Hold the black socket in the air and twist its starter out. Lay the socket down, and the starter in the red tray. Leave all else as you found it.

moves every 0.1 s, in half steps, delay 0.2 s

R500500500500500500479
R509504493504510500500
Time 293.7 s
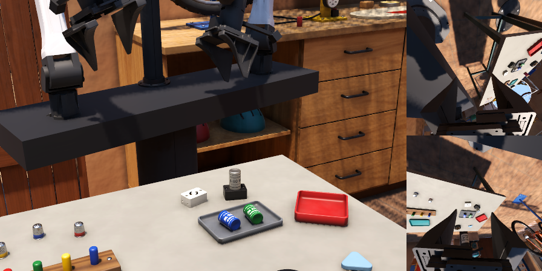C521 R458550480541591494573472563075 L518576541481586452547465419075

R521512483510524499500
R534520472516540499500
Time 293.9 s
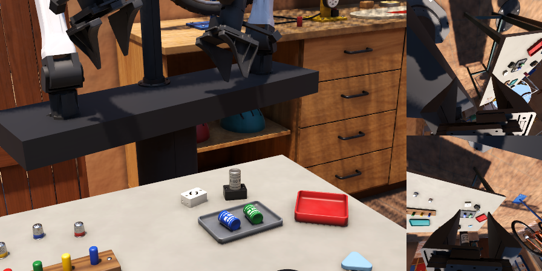C521 R458550480541591494573472563054 L518576541481586452547465419075

R547530463522550499500
R553536457524556500500
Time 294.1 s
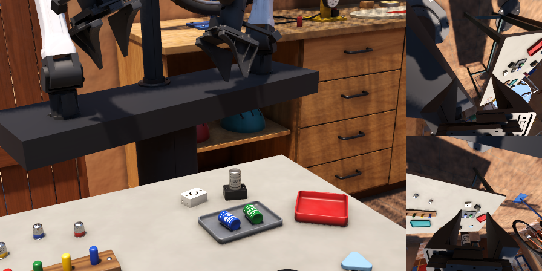C521 R460551480540592495576470557054 L518576541481586452547465419075

R557538456524560500500
R559540456524560502500
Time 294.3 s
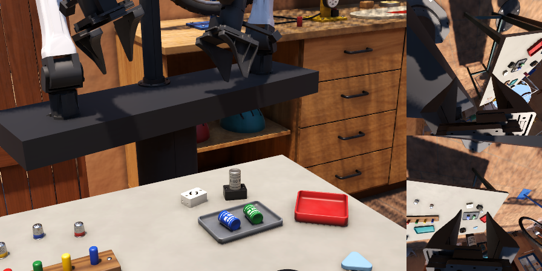C521 R463554477539592496582467546054 L518576541481586452547465419075

R561542456526562502500
R561544454526562502500
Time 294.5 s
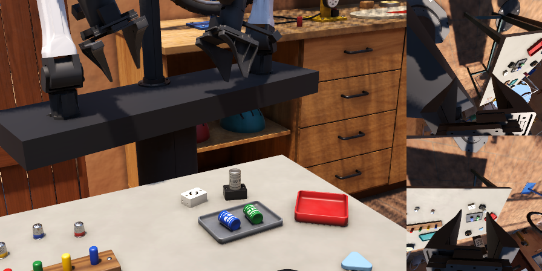C521 R466557475538593498588465533054 L518576541481586452547465419075

R563544452526562502500
R563540450524562502500
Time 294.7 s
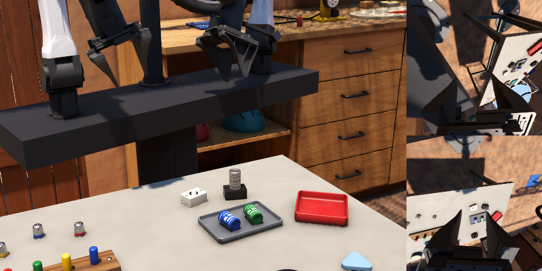C521 R470561473536593500592464519054 L518576541481586452547465419075

R563538450524562502500
R563538450522562501500
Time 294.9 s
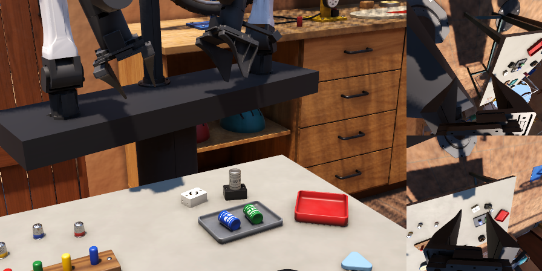C521 R473565471535594502594465504054 L518576541481586452547465419075

R563540452524562502500
R565542454524562502500
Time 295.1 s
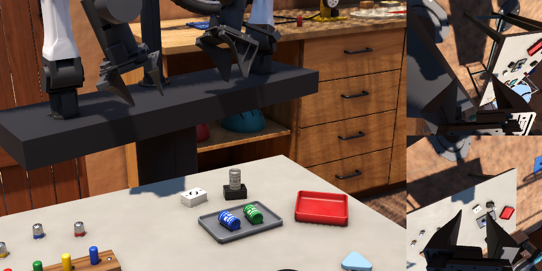C521 R477568468534594504594466490054 L518576541481586452547465419075

R565542454526562502500
R565542456526562502500
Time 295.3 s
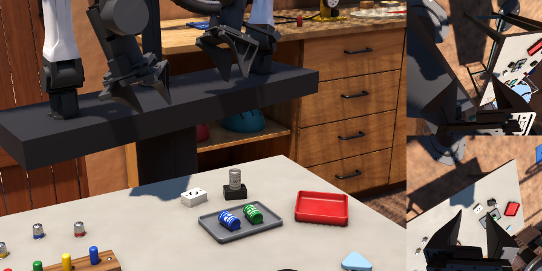C521 R480571466533594505592469475054 L518576541481586452547465419075

R565538456526562502500
R563534456526562500500
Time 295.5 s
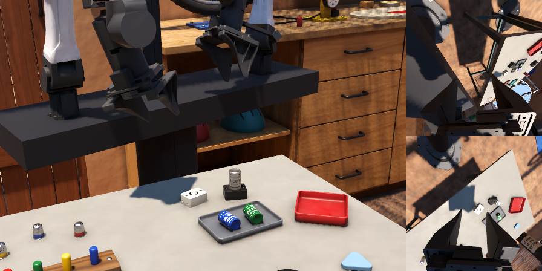C521 R484575464533594507588472462054 L518576541481586452547465419075

R563532458526562500500
R559530460528562498500
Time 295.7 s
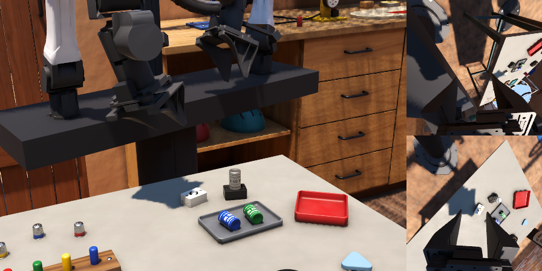C521 R487578461532594508583477449054 L518576541481586452547465419075

R557528462528562498500
R555524464528560498500
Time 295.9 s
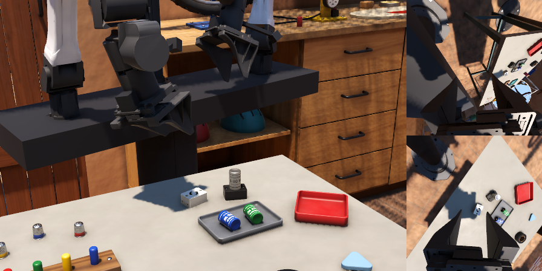C521 R490581459532594510575481437054 L518576541481586452547465419075

R553522461528560496500
R555522458526558496500
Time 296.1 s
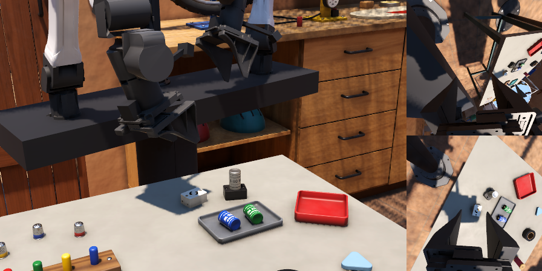C521 R493583457533594511566486426054 L518576541481586452547465419075

R557528456524556496500
R557540460520548495500
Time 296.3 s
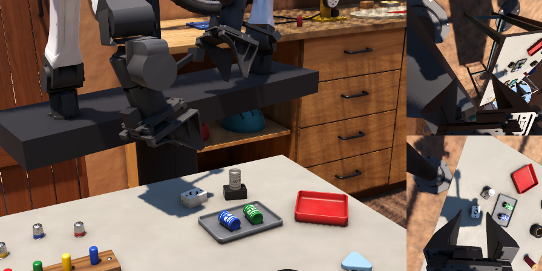C521 R496585455534593513556490418054 L518576541481586452547465419075

R556550470516540495500
R547552483512526497500
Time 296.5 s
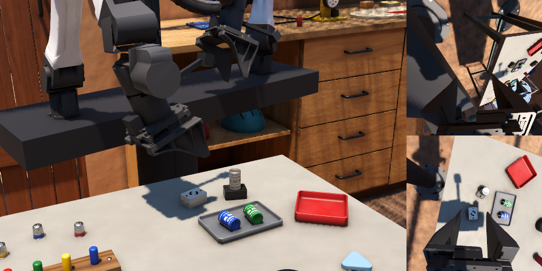C521 R498587452536592513546495411054 L518576541481586452547465419075

R537546492
R526536500506506498500
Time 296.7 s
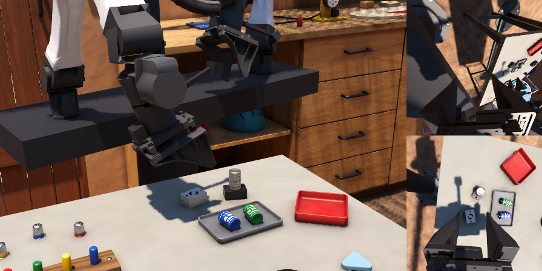C521 R501591451537592514539498408054 L518576541481586452547465419075

R518524503
R512516507
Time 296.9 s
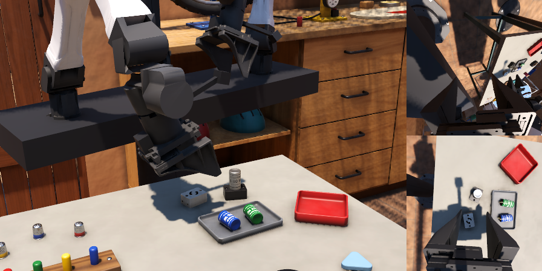C521 R503594450537592514537499407054 L518576541481586452547465419075

hold
hold
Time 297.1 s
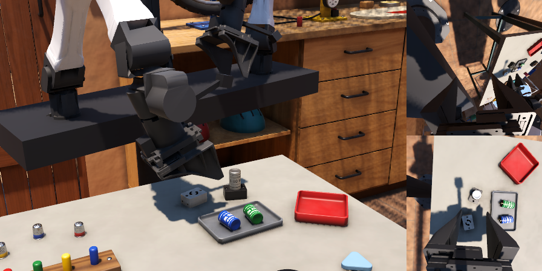C521 R503595451537592514537499407054 L518576541481586452547465419075

hold
hold
R522526507507506492496
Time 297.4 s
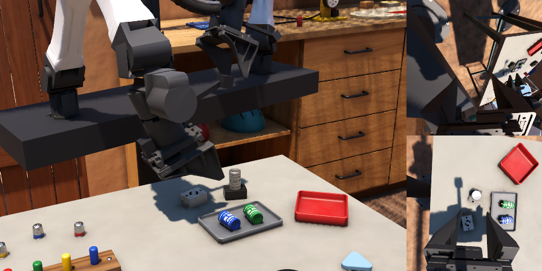C521 R504595450537592513537499407054 L518576541481586452547465419075

R535544510507512486500
R539560519509512487500
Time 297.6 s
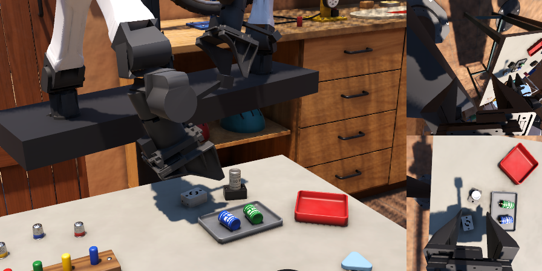C521 R504595450538592513537498407050 L518576541481586452547465419075

R534570526
R528564524508506497500
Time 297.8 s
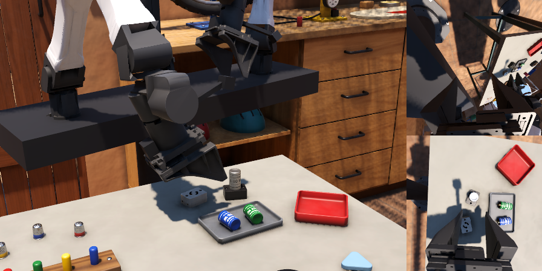C521 R506597451541590513534498406050 L518576541481586452547465419075

R525550516504504498500
R519536509502502500500
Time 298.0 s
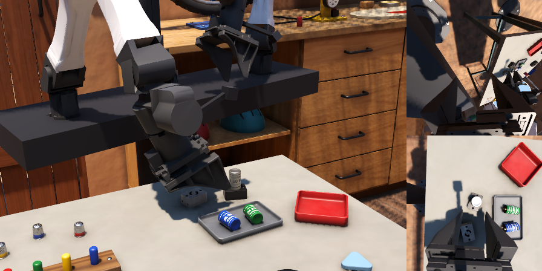C521 R508603453541590515533500406050 L518576541481586452547465419075

R513530509
R507526511
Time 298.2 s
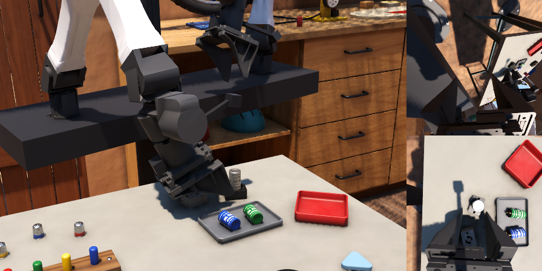C521 R509604453542590514533500406050 L518576541481586452547465419075

R501524510504500502500
R499520510
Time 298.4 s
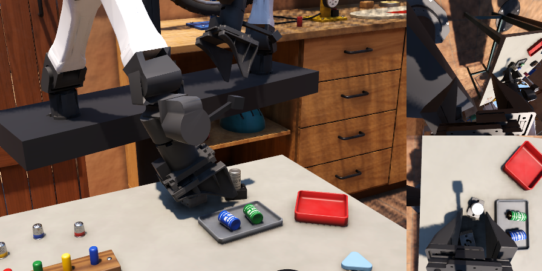C521 R510605454542590514533500406050 L518576541481586452547465419075

hold
hold
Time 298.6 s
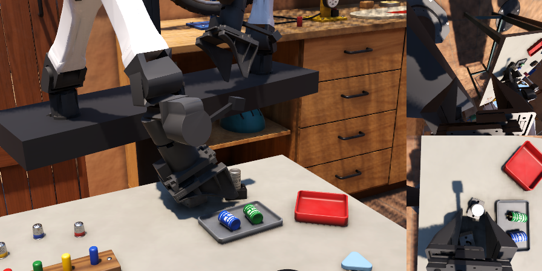C521 R510605454542590514533499406050 L518576541481586452547465419075

R493520512508498507500
R491522513509498509500
R491520511
R496516506
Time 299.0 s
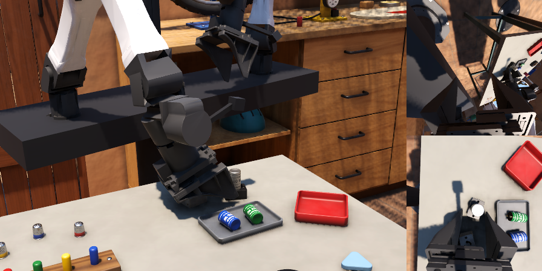C521 R510606454542590514533500406050 L518576541481586452547465419075

R500510500
R502508498502498502500
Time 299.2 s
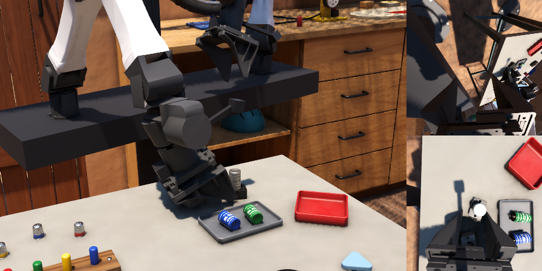C521 R509607455540590517533503406050 L518576541481586452547465419075

hold
hold
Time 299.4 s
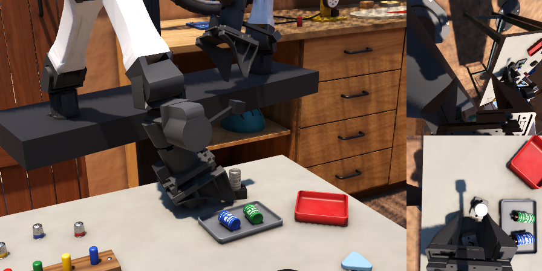C521 R509607455540590517533503406050 L518576541481586452547465419075

hold
R500510502502498502460
R500510502502498502460
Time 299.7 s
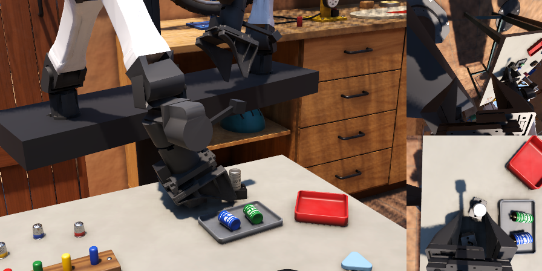C521 R509607454540590517533503406050 L518576541481586452547465419075

R500510502502498502460
R500510502502498502470
